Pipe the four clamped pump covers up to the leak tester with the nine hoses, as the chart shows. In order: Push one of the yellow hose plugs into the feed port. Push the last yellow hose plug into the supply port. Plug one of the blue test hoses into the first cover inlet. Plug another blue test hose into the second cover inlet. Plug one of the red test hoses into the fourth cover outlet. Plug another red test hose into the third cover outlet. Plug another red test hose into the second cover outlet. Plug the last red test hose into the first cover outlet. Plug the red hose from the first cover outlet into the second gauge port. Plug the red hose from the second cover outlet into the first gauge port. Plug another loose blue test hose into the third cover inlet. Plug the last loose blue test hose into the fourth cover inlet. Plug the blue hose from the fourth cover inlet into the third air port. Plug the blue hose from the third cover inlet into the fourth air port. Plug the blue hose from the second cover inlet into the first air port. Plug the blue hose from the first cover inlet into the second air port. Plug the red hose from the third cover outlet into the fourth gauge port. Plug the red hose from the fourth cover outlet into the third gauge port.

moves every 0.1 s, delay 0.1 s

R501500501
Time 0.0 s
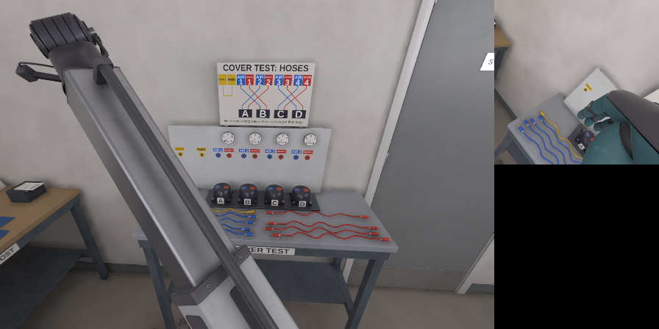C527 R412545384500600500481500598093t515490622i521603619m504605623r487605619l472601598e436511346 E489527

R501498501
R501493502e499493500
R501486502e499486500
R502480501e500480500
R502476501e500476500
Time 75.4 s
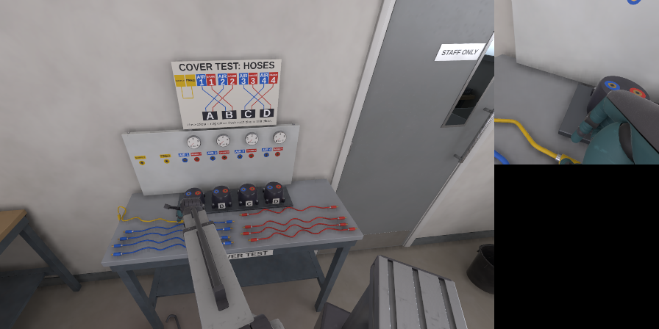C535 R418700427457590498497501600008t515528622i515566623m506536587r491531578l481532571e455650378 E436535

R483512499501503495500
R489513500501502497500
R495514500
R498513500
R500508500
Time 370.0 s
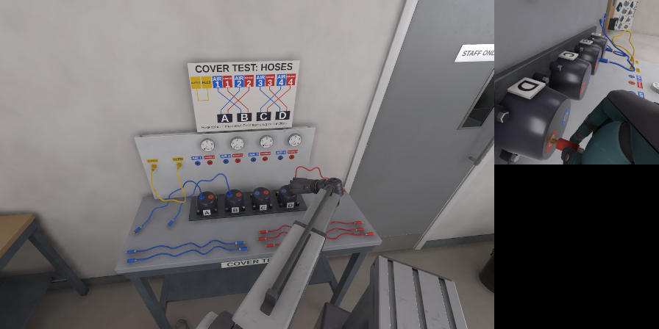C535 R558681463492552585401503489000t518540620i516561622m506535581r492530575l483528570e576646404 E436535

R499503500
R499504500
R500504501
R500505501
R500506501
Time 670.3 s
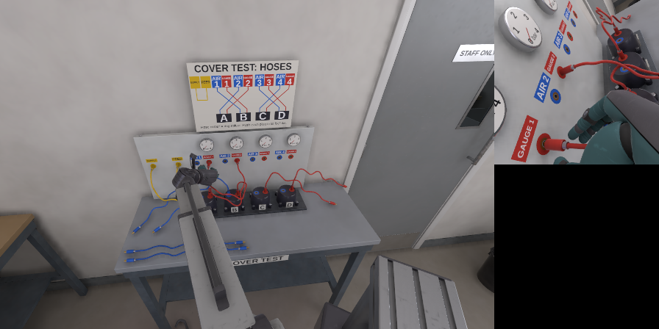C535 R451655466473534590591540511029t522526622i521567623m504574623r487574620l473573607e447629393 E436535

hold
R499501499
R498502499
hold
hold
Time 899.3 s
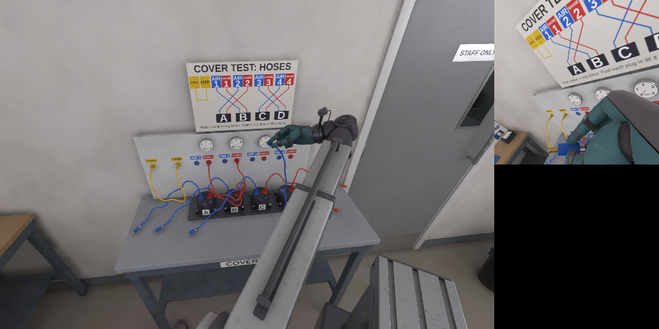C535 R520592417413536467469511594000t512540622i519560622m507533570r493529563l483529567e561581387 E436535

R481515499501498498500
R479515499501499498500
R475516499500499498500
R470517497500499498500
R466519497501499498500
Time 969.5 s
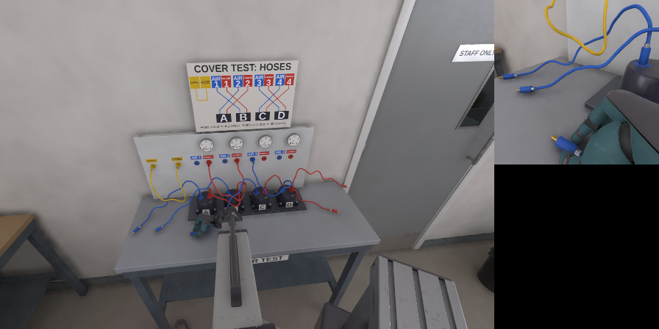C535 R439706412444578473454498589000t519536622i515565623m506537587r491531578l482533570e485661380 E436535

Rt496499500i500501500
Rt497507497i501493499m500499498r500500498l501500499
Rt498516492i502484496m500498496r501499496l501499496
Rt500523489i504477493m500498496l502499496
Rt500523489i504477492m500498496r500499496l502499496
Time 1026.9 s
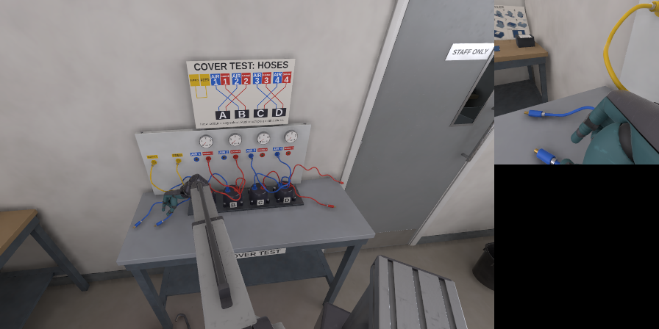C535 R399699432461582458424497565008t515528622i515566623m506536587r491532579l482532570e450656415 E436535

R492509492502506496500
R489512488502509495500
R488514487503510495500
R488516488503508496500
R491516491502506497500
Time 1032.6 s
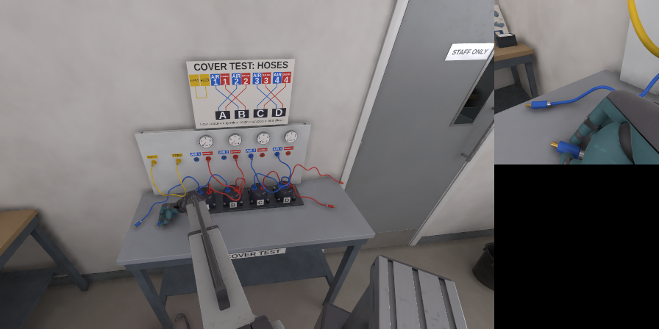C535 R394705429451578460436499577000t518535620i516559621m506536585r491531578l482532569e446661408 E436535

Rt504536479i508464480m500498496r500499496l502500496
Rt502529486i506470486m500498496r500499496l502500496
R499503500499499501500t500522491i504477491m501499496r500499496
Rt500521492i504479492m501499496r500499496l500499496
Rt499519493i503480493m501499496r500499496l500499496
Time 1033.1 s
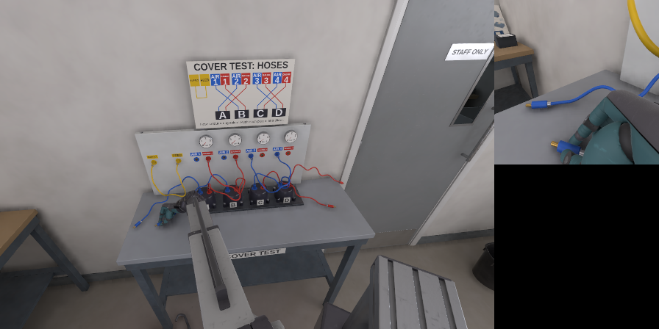C535 R394705429451577460436499577000t518537620i516559622m506533579r491530572l484531562e447662408 E436535

Rt499518493i503481493m500499496r500499496
Rt499517493i503482494m500499496r500499496l500500497
Rt499517494i503483494m500500496r500500496
Rt499516494i503484495r500500496
Rm500500497
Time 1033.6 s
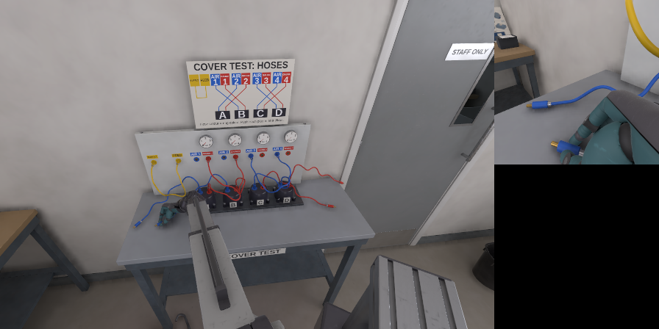C535 R394705429451577459435499576000t518537621i516559622m507532573r492528567l484531557e447662408 E436535

Rt499516494m500501498r500500497
hold
Rt499515495i502484495
Rr500501497
Ri502485495
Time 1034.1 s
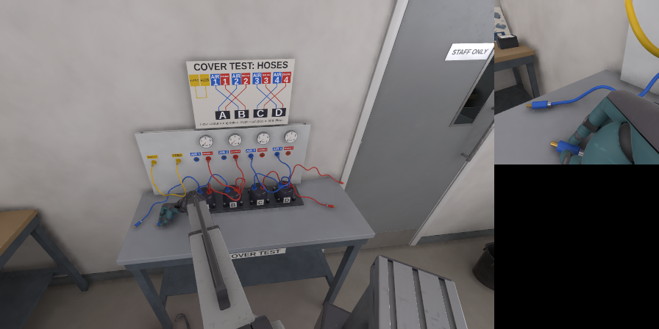C535 R394705429451577459435499576000t518537621i517559622m507533570r492528565l483531556e447662408 E436535

R498503500r500500498
R498502500501500499500t498510496i501490497m500500504r500500502l500500502
R498500500502500498500t497501499i499499500m499501511r500501507l500500509
R498499499503500498500t497494500i498505501m499503511l499501512
R499498499503500497500t497493501i498506501m499503509r499503511l499501511
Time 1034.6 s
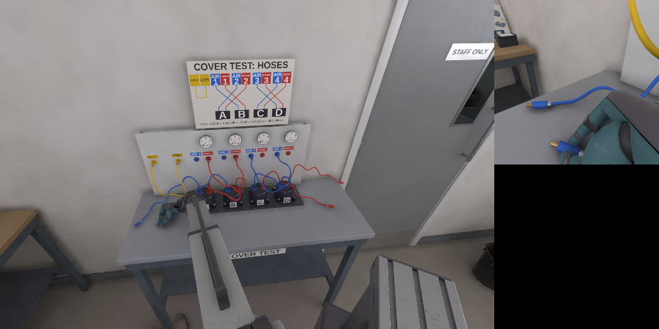C535 R393704429452578460435499576000t518536621i517560622m507533577r492529569l483531561e446661408 E436535

R499498499505500494500t497493501i499506501m500503508r499502507
R498498499507501492500i500503500r499501503
R498499499507501492500r500500501l500501502
R498501500505500494500i500499500l500501502
R499503500t499499500
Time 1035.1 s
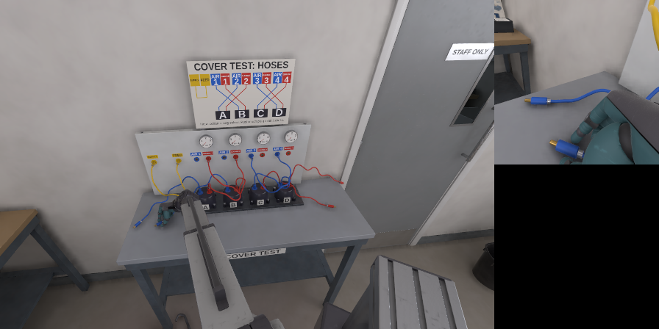C535 R393710426461587469435499576007t515530622i516566622m506537587r491531577l482532569e443663401 E436535

R499504500501500499500
R499505500
Rt497499500
hold
Rt496499501
Rt495499501
hold
Rt496499501i500498500
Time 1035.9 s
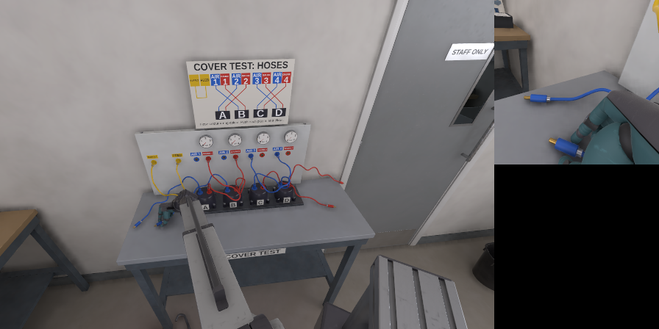C535 R394704429463588470436499577006t517530622i515565623m506537587r491531578l482532570e442656403 E436535

R498504500500500501500t498503500i501495499
R498504500499500501500t498504500
R498504500499500501500
Rt498504500i500503500
R498504500i499504501
Rt497504500i499504501
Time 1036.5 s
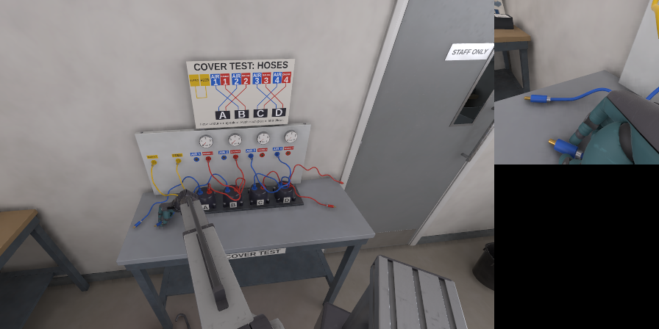C535 R394704429462587469436499577002t518533622i516562622m506537587r491531578l482532570e442656404 E436535

Rt497504500
Rt497504500i500499500
Rt497504500i501496499
Ri501495499
Rt497499500i500499500
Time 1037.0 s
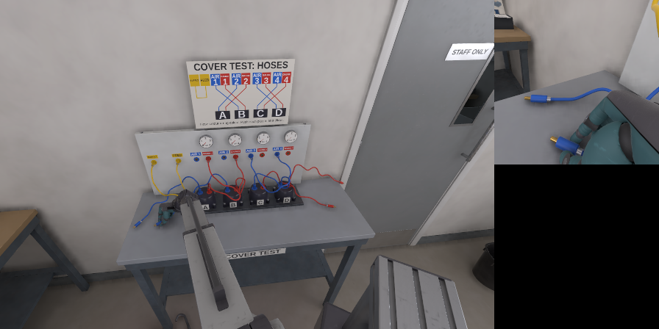C535 R394704429462587469436499577000t518537622i516563622m506537587r491531578l482532570e442656404 E436535

Rt498505497i501495499m500499499r500500499l501500499
Rt499513494i502487497m500498496r500499496l501499496
Rt499519491i503480494l502499496
Rt499518492m500498496r500499496l502499496
R499500500m500498496r500499496l502500496
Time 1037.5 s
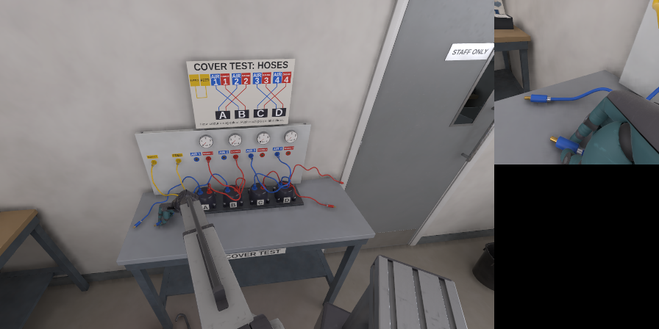C535 R393705429462587469436499577000t518538620i516561622m506535583r492530575l482531567e442657404 E436535

R499497500t500518493m500498496r500499496l501500496
R499493501t499515494i502485495m500499496r500499496l501499496
R499491500t499509497i501491498m500499496r500499496l501499496
R499494500t499507498i501493499m500499496r500499496l501500496
R499498500m500499496r500499496l500500497
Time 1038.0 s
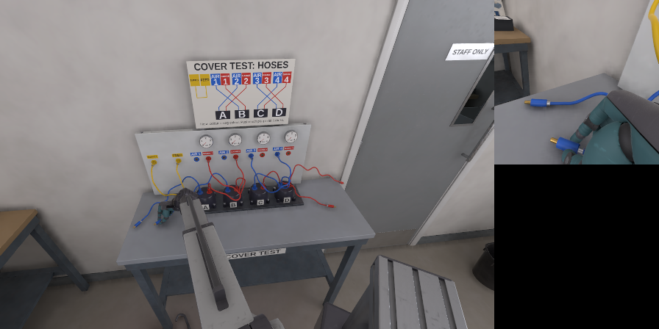C535 R393708426462587469435499576000t517539621i516562622m507533578r492529571l484530561e442661400 E436535

Rt499509497i501491498m500499496r500499496
Rt500510497m500499496r500500496l500500498
Rt500512496i502489497m500500497l500501499
R500498500t501518493i503482495l500501500
R500496500t501520492i503480494m500501498r500501498
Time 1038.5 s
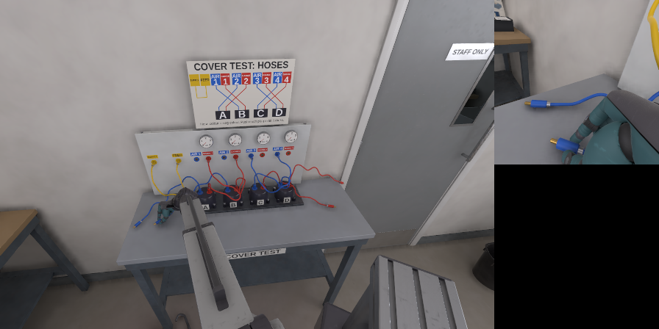C535 R393708426462587469435499576000t516538622i516562622m507532572r492528566l483531557e442660400 E436535

R499495500t501520491r500501497
R499495500t502521491i504480493l501500500
R499495500m500500499
R499496500
R499498500
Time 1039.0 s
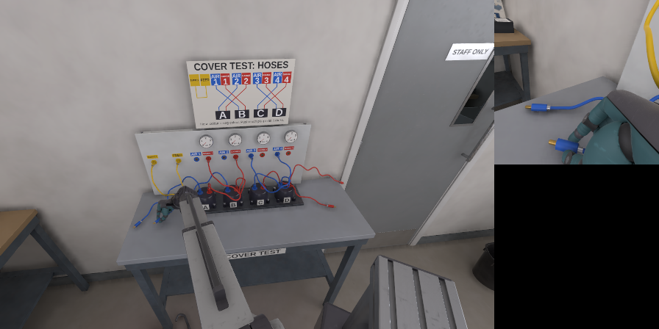C535 R393705426462587469435499576000t516539622i519561622m507532570r492529564l483531556e442658400 E436535

hold
hold
hold
Ri500480493l501499506
hold
hold
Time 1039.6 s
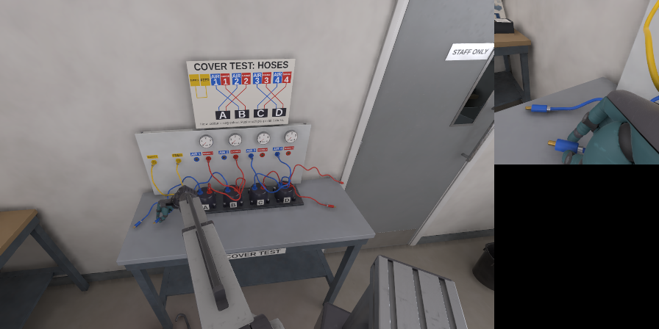C535 R393705426462587469435499576000t516538622i519561622m507532570r493529565l483531558e442658400 E436535

Rr499500498l502499505
Ri501479493l502500505
Rl502500505
hold
hold
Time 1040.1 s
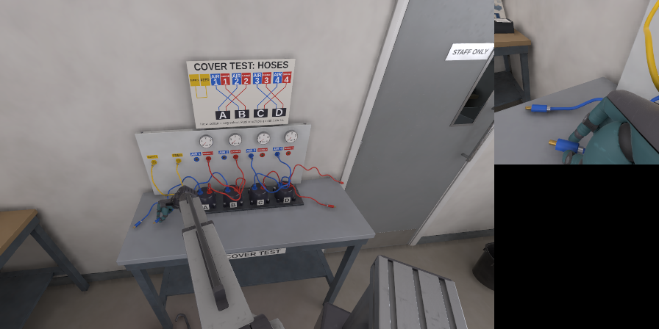C535 R393705426462587469435499576000t515539622i518561622m507532570r493529566l483529562e442658400 E436535

hold
R502493492499501500500
R506487483497502499500
R512483473494505498500
R517481467493508498500
R522476468492511498500
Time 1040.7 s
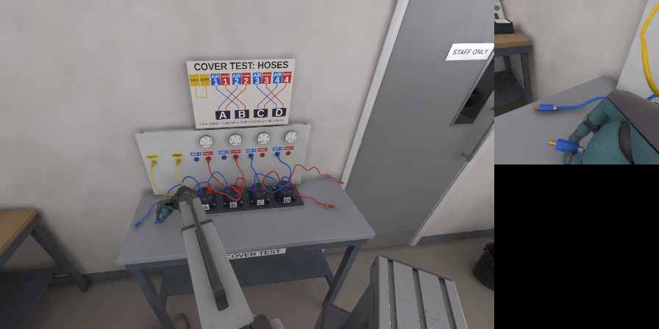C535 R396700419462586466438503579000t515539622i518561622m507532570r492529564l483529565e444653394 E436535

R525471475492514498500
R526471487491517498500
R525472498491519498500
R521467508492521499500
R518460512494523500500
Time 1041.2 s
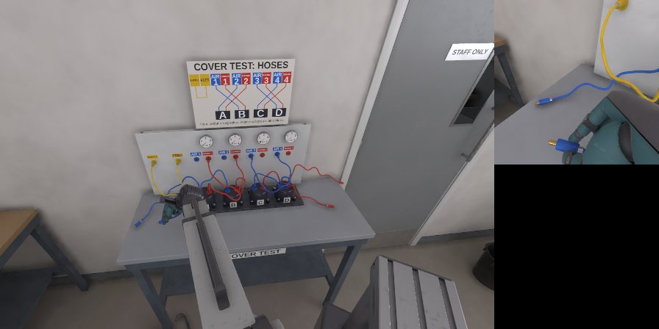C535 R408686409455582465462517591000t515539622i518561622m507532570r492529564l483529565e454639379 E436535

R517455512495523501500
R516452512496523502500
R515451511497524503500
R515453511498524504500
R515454511498524505500
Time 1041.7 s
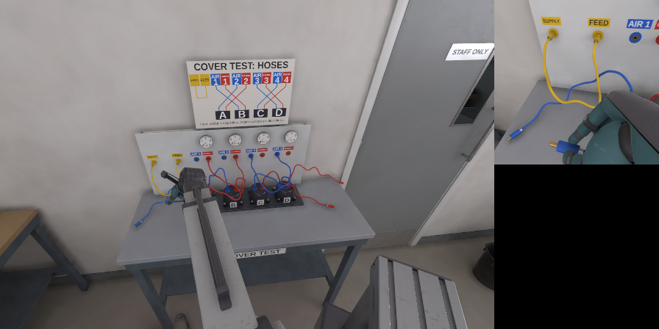C535 R418656419441578481502525597000t515539622i518560622m507532570r492529564l483529565e459613377 E436535

R514455511499524506500
R513457511499524507500
R513464514499523507500
R512482522497523506500
R511500531494523505500
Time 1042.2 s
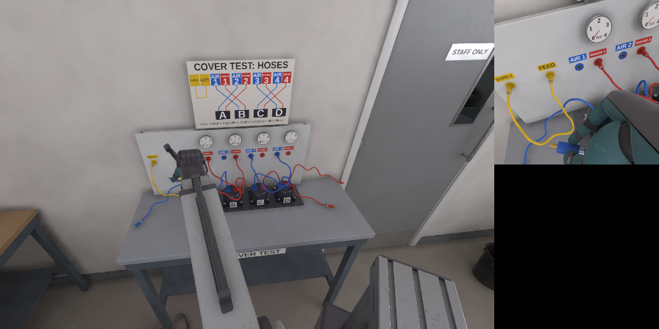C535 R425634425431572505537530588000t514539622i518560622m507532570r492529564l483529565e460597373 E436535

R510511537493523504500
R509514539493523503500
R509515539494523503500
R509515539495523503500
R508514538496523503500
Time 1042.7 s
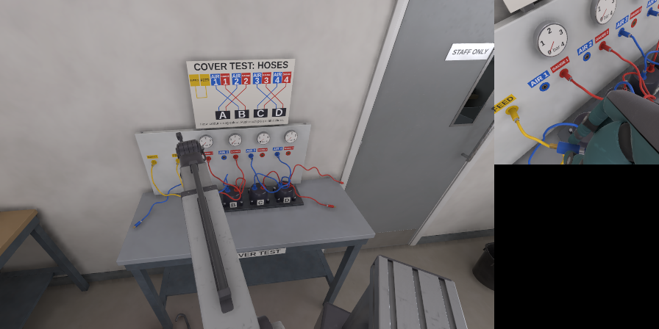C535 R432637445432568529568543559000t514539622i518560622m507532570r492529564l483529565e456598388 E436535

R506514535497522502500
R503515530498519501500
R500516525498516501500
R497517523499515501500
R495517522499514501500
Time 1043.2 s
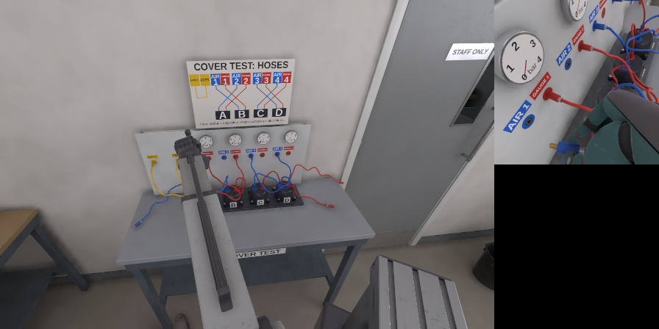C535 R436645463444567548582549528000t514539622i518560622m507532570r492529564l483529565e449602405 E436535

R495516519499512500500
R496513516500510500500
R497507509500506500500
hold
hold
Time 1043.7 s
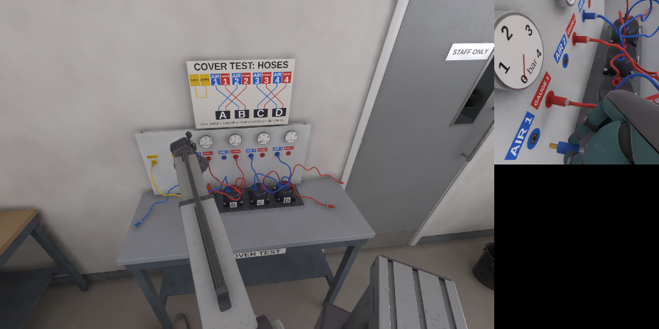C535 R434658469453567557586550511000t514539622i518560622m507532570r492529564l483529565e442614411 E436535

hold
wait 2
R499500501500501498500
R498499501499502496500
R498499502499502495500
R498499502499503495500
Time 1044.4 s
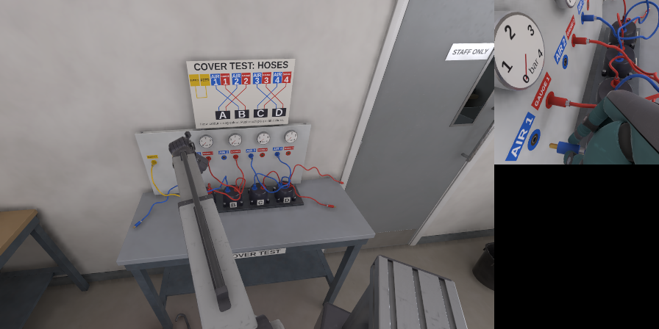C535 R434652472456569557587548509000t514539622i518560622m507532570r492529564l483529565e441608415 E436535

R498499502499503495500
R497499502498503495500
R497499502498502495500
R497499502499502495500
R498499501499503495500
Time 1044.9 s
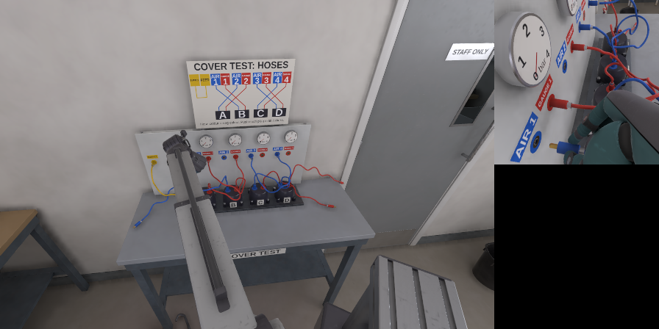C535 R433657470465574557592540505000t514539622i518560622m507532570r492529564l483529565e435613415 E436535

R498500501499503495500
hold
hold
hold
R499499505
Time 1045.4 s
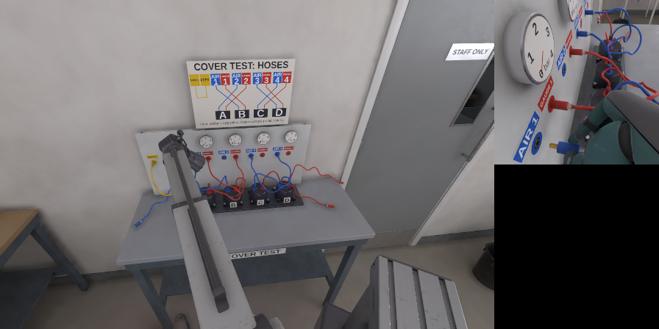C535 R433658471472577557594534501000t514539622i518560622m507532570r492529564l483529565e431614416 E436535

R498499510
R497499511
R498500509
R499500507
R499500505
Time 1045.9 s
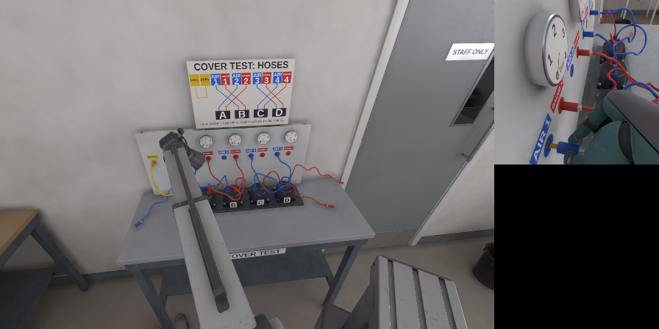C535 R432657475472577557594534501000t514539622i518560622m507532570r492529564l483529565e430613420 E436535

R499499503
hold
hold
hold
hold
R498501502
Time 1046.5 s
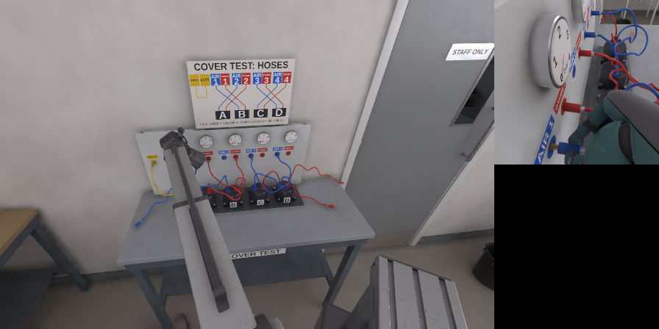C535 R432657476472577557594534501000t513539622i518560622m507532570r492529564l483529565e430613422 E436535

R497501504
R497501505
R497501506
R497501506
R497501507
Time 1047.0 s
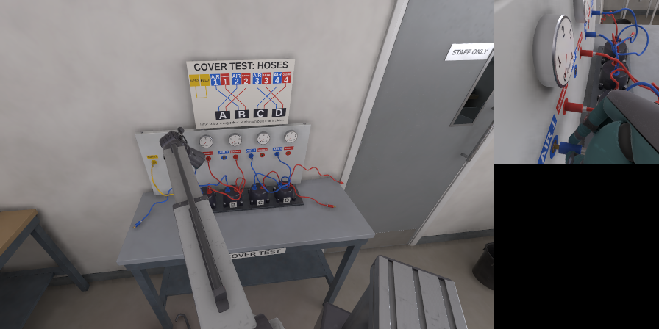C535 R433651480472577557594534500000t512540621i518560622m507532570r492529564l483529565e430607426 E436535

hold
hold
hold
Rt505492501i499502500m500504516r499502514l500502504
Rt506487501i498506501
Rt506484500i497508501
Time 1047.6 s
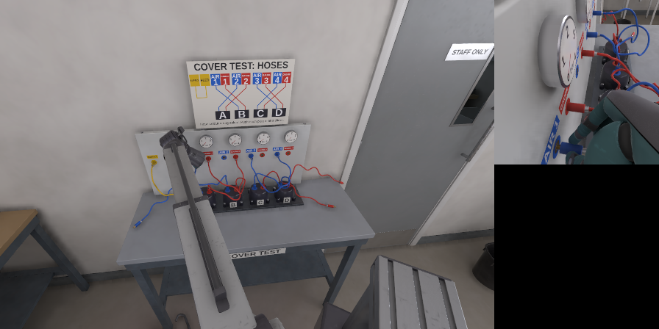C535 R433651481472577558594534500000t513537622i517561622m507533577r492530569l482530567e430607427 E436535

Ri496508501m499502506r499501504l501501501
R499500499t499497500i499503500r500500501l500501502
Rt498502500i500499500m500500501
hold
R499499499l500501501
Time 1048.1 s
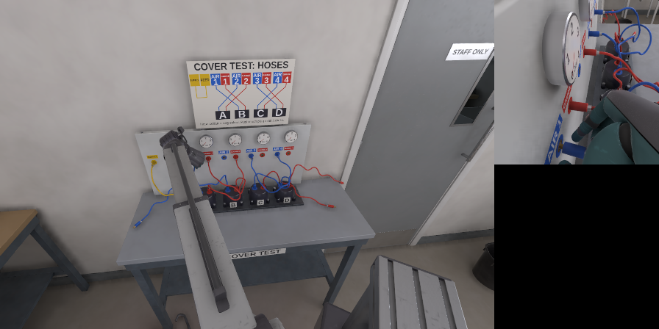C535 R431658478471577557594534501011t516526622i515568623m506536587r491531578l482532570e429613424 E436535

hold
R499500499
R500499498
R501496498
R503491497
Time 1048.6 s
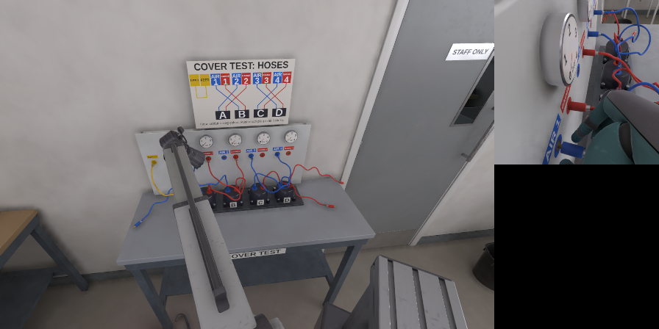C535 R431657478471577557594534501009t515528622i515567623m506536587r492531578l482532570e429613423 E436535

R505486495
R506484494
R506484494
R504487495
hold
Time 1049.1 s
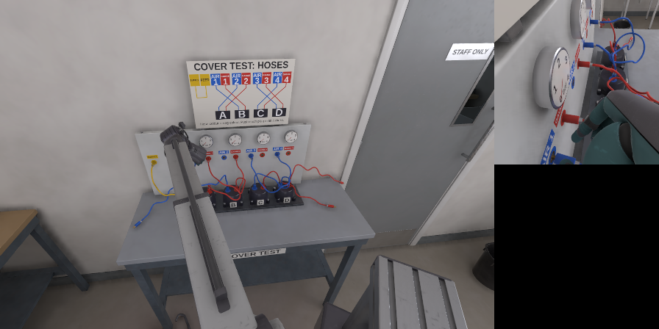C535 R435650475471577557594534501009t515528622i515567623m506536587r492531578l482532570e432607421 E436535

hold
hold
Rt506499500i506502500m499499506r499500508l502498503
Rm499506512r498506513l502499504
Ri505500500m499512515r498510516l497508513
Rm499514515r498512515l496508513
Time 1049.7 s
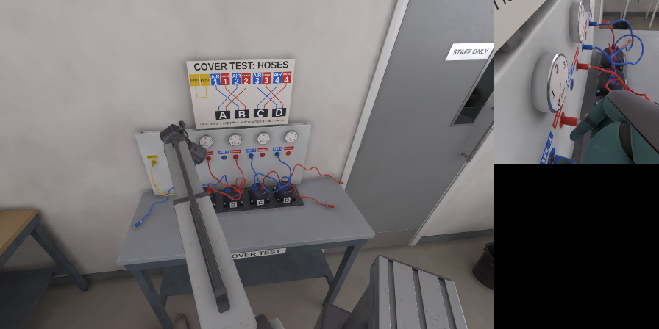C535 R435649475471577557594534501011t519527622i519568623m506536592r491532585l483531573e432606420 E436535

Rm500516513r499514514l496509513
Rm500517512r499516512l499507508
Rm499515510r499517511l500506507
Rm499511507r499514509l500505506
Rm499507506r500510506l500503505
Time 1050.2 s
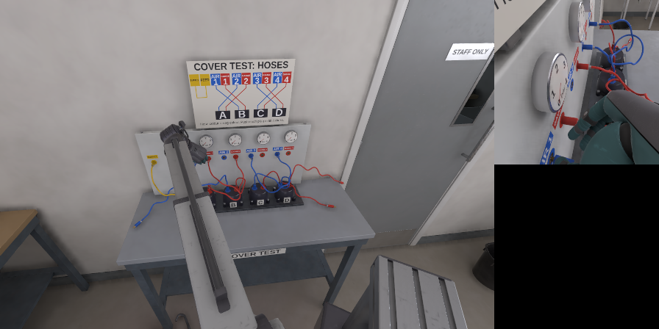C535 R435649475471577557594534501023t521527622i521567623m505561613r489554606l479543590e432606420 E436535

Rt500500501m500506505r500507505l500503505
Rm500506505r500506505l500504505
Rm500506504r499506504l499504504
R499500499501500500500r499506504l499505504
R498503497505502499500r499507503l499505504
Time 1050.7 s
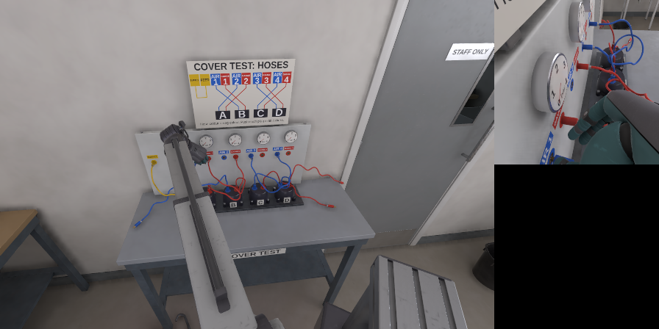C535 R435649475471577557594534501028t521527623i521567623m504571622r488567616l478549598e432606420 E436535

R497507495510504499500r500505503l500505504
R496510493513504500500l499505503
R496512493515504500500r500501501l499505503
R495513492516503500500l499505503
R495513492515503501500l499505502
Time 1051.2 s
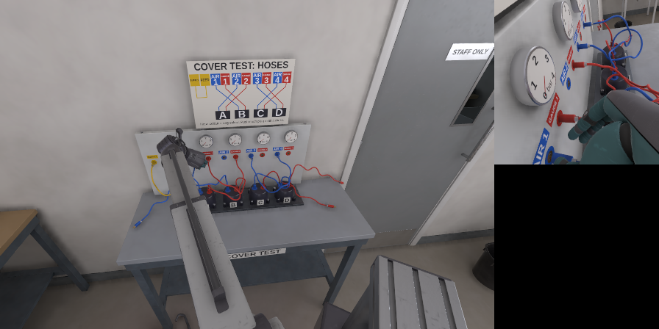C535 R434652473475565572594534502029t521527623i521567623m504573623r487574619l477556603e430615412 E436535

R496512493514502502500l499505502
R496511495513501502500l499506502
R496511498511500502500
R496510500509500502500l499505501
R497509501509500502500l499506501
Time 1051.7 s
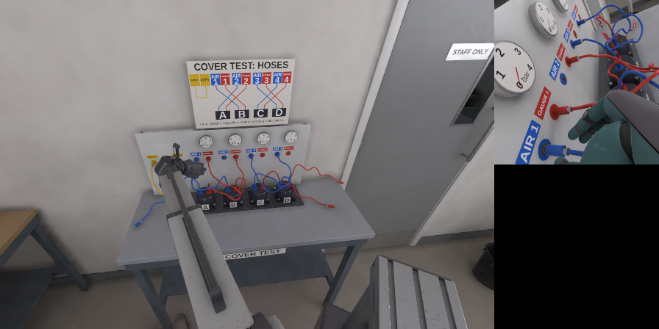C535 R432658471476545586593535508029t521527623i521567623m504573623r487574620l475565607e429628402 E436535

R497508500508499502500l499506501
R497505500l499506500
Rl498506500
hold
hold
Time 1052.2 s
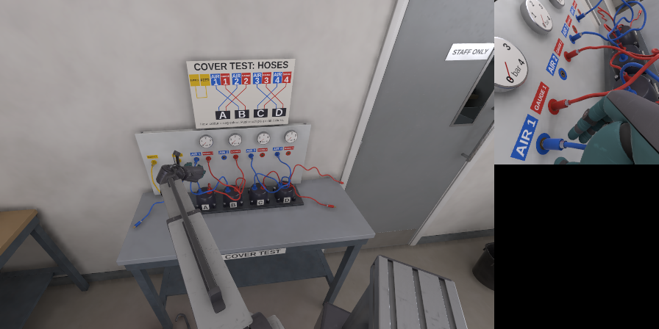C535 R431661471474535590592537512029t521527623i521567623m504573623r487574620l474572608e429635399 E436535

Rt501518497i500487498
Ri500485497
Ri500485497
hold
hold
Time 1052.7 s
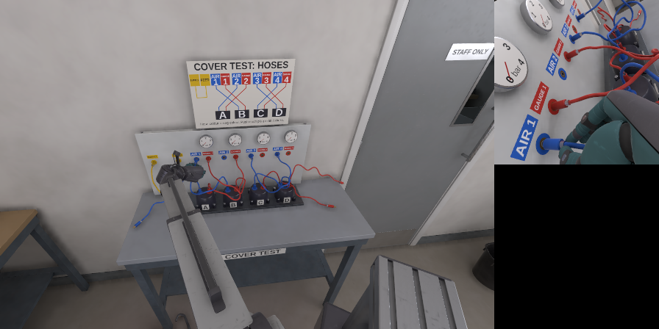C535 R431661471474535590592537512011t522540621i521558622m504573623r487574620l472576608e429635399 E436535

hold
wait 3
R499500503
R499500506
R500500508
R501501509
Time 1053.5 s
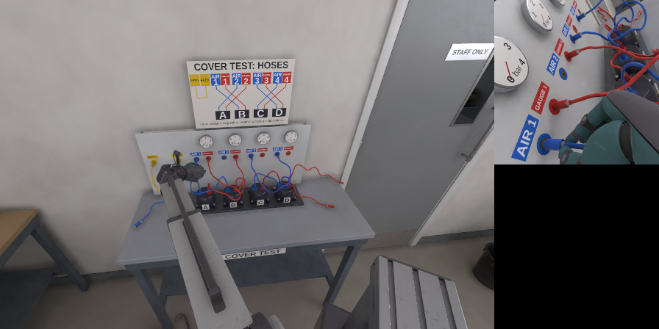C535 R431661472474535590592537512011t522539621i521556622m504573623r487574620l472576608e429635400 E436535

R500501510
R499501512t501508498
R498502513t502513496i500498499
R498502513t503513496i500501500
R498502514t505513496i500503500
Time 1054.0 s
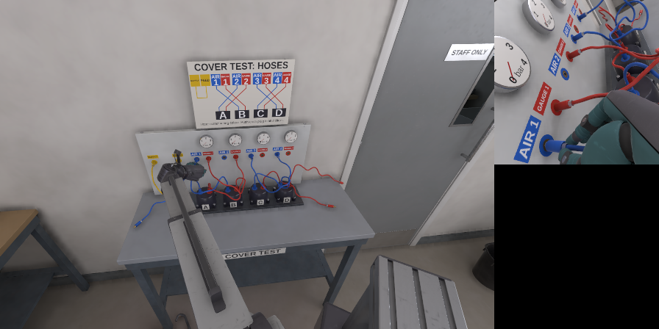C535 R431660474474535590592537512010t521539622i521554621m504573623r487574620l472576608e429635403 E436535

R499502514500500500500t507511496i500500499
Rt509509497i500492497
hold
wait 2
Rt502492501i500505501
Rt504475500i499510500
